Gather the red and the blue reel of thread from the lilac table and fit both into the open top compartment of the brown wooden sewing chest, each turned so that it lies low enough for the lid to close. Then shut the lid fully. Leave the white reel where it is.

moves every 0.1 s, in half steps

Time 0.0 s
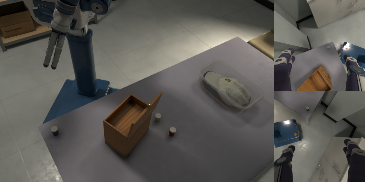C549 R332644428513595472461479410126t500425646i512574647m488574647e339566527 L438629400463589473480521596126t500575645i512426647m488426647e476566500

R500500504 L500500504t500499500i500501500m500501500
R500496504 L500506504501500502500t500488500i500512500m500512500
L497520504500500504500i500512500m500512500
L494540501501500506500t500489500i500511500m500511500
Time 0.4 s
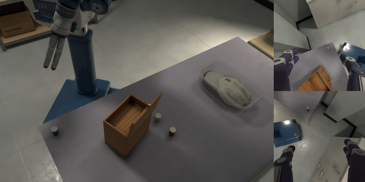C549 R332644428513595472461479410126t500425646i512574647m488574647e339566527 L437632400461588473479520596110t500564646i512437647m488437647e476566500

L490560498501500511500t500493499i500511499m500511499
L486580498500498515500t500494500i500511500m500511500
L484594499501498517500t500494500i500511500m500511500
L485602500502498519500t500494500i500512500m500512500
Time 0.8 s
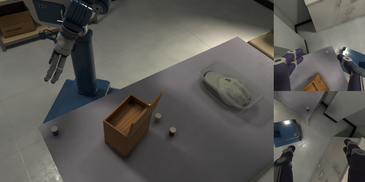C549 R332644428513595472461479410126t500425646i512574647m488574647e339566527 L433650398452584474477516596090t500557646i512450647m488450647e479569493

L487604500504498518500t500493500i500512500m500512500
L487608501504496518500t500492500i500505500m500505500
L488610503502496519500t500491500i500505500m500505500
L494606505503494516500t500491500
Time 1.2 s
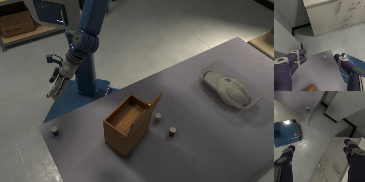C549 R332644428513595472461479410126t500425646i512574647m488574647e339566527 L430674398441577475473510596072t500547646i512458647m488458647e483576480

L497604508505494515500t500496500i500501500m500501500
L500606509502494514500t500495500i500507500m500507500
L501610511502492514500t500496500i500501500m500501500
L503606512502492514500t500490499i500508499m500508499
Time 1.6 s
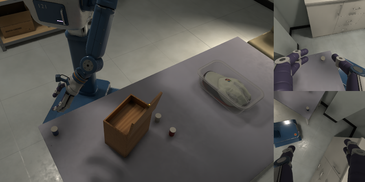C549 R332644428513595472461479410126t500425646i512574647m488574647e339566527 L429698400434571475467503594062t500541646i512462647m488462647e485588466

L502604514501492513500t500498500i500499500m500499500
L503606516499490512500i500498500m500498500
L501606517499488512500
L500604520497486512500
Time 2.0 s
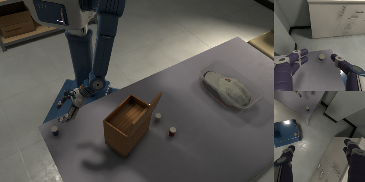C549 R332644428513595472461479410126t500425646i512574647m488574647e339566527 L429721402430565470460499592061t500539646i512462647m488462647e484605453

L500608524495486513500
L498600525494486511500
L496592524494486507500
L491576519494488505500
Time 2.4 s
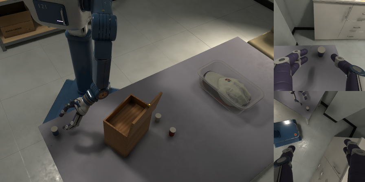C549 R332644428513595472461479410126t500425646i512574647m488574647e339566527 L428741406429559462452499588061t500540646i512461647m488461647e478625443

L487560515495492504500
L484542508496494502500
L486524502498496501500
L489512501
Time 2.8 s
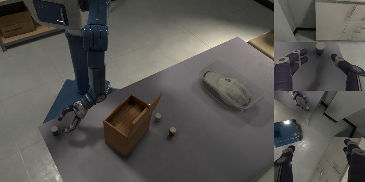C549 R332644428513595472461479410126t500425646i512574647m488574647e339566527 L425751407429556457448500586061t500540646i512461647m488461647e471636441

hold
hold
hold
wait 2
L503496505
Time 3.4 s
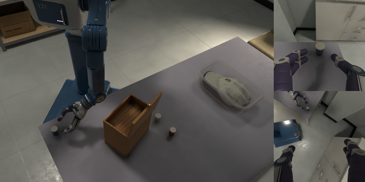C549 R332644428513595472461479410126t500425646i512574647m488574647e339566527 L424751406429556457448500586061t500540646i512461647m488461647e470637441

L503496507
L503496505
hold
hold
L494504501t500495500i500505500m500505500
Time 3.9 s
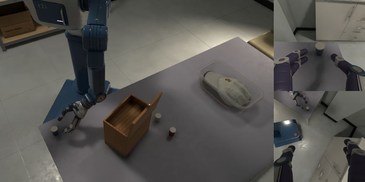C549 R332644428513595472461479410126t500425646i512574647m488574647e339566527 L425751407429556457448500586061t500540646i512461647m488461647e470636441

L485512496
L478516495t500495500i500505500m500505500
L475516494498500501500t500495500i500505500m500505500
L476516491t500495500i500505500m500505500
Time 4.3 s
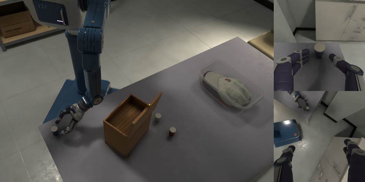C549 R332644428513595472461479410126t500425646i512574647m488574647e339566527 L421754405429556457448500586052t500535646i512466647m488466647e465640441

L479516492t500494500i500505500m500505500
L484514494t500494500i500505500m500505500
L488508497t500494500i500505500m500505500
L494504501t500494500i500505500m500505500
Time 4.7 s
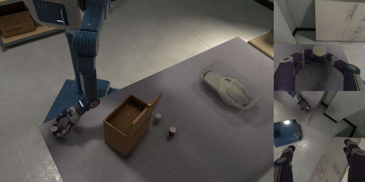C549 R332644428513595472461479410126t500425646i512574647m488574647e339566527 L416758402429556457448500586038t500527646i512472647m488472647e460644441

L497500504t500494500i500505500m500505500
Lt500494500i500505500m500505500
Lt500494500i500505500m500505500
Lt500494500i500505500m500505500
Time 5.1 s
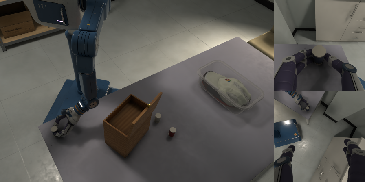C549 R332644428513595472461479410126t500425646i512574647m488574647e339566527 L416758402429556457448500586025t500520646i512478647m488478647e460644441

Lt500494500i500505500m500505500
L502496504t500499500i500500499m500502500
L507484506503502501500t500495498i500503499m500503499
L511474508506506499500t500491496i500506498m500505498
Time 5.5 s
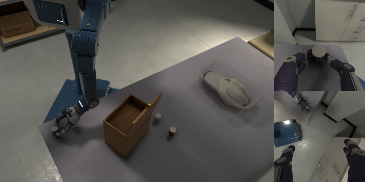C549 R332644428513595472461479410126t500425646i512574647m488574647e339566527 L416757402429556458449500586022t500518646i512479647m488480647e461643441

L517468512511512499500t500488495i500509497m500507497
L525462515515516500500t500490496
L534460517520520495500t500490496m500508497
L541462516523524492500i500509498m500508498
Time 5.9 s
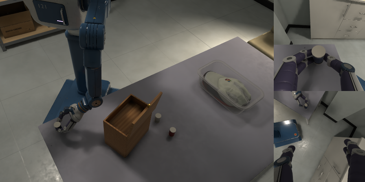C549 R332644428513595472461479410126t500425646i512574647m488574647e339566527 L421750405426561472458491590020t500517646i512479646m488480646e469633441

L544462515522524490500
L548462513519522489500
L546464514518522487500
L544462515520522486500
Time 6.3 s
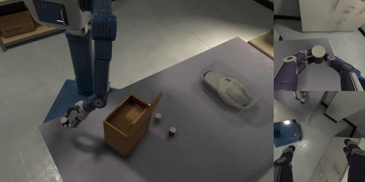C549 R332644428513595472461479410126t500425646i512574647m488574647e339566527 L431742408428569494473480594020t500517645i512479647m488480647e479625444

L543460517521522484500
L544460519522522481500
L547462520521522479500
L550462521522522476500
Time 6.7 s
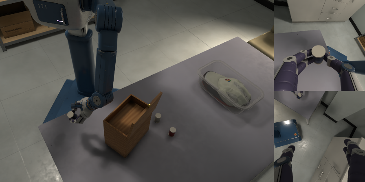C549 R332644428513595472461479410126t500425646i512574647m488574647e339566527 L440734412438577516484468594020t500517645i512479647m488480647e483617447

L551462518521522475500
L550460517520522473500
L551458516518522472500
L551458516518520472500
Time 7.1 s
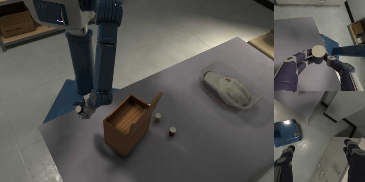C549 R332644428513595472461479410126t500425646i512574647m488574647e339566527 L451727415457583535492458590020t500517645i512479647m488480647e482612448

L551456516517520470500
L551454514514520469500
L552452511512520468500
L552450511511520466500
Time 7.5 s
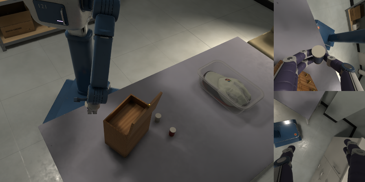C549 R332644428513595472461479410126t500425646i512574647m488574647e339566527 L461719417478586547495451587020t500517645i512479647m488480647e480608450

L550452512506518466500
L549454510502516466500
L550456508497518466500
L550460508493518466500
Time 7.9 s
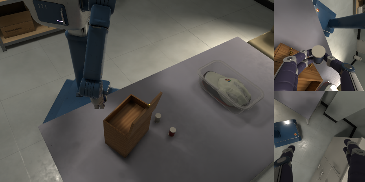C549 R332644428513595472461479410126t500425646i512574647m488574647e339566527 L472709418505586550494450586020t500517645i512479647m488480647e477601453

L551464505489518467500
L553468504486518469500
L554472501482518471500
L556476498481518474500
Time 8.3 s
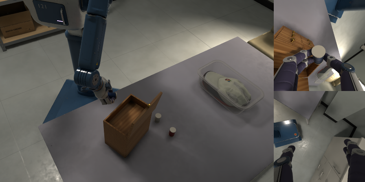C549 R332644428513595472461479410126t500425646i512574647m488574647e339566527 L484702418534586538496462592020t500517645i512479647m488480647e477594458

L559480494480520476500
L563486493476520478500
L566492489475520479500
L564498486475518483500
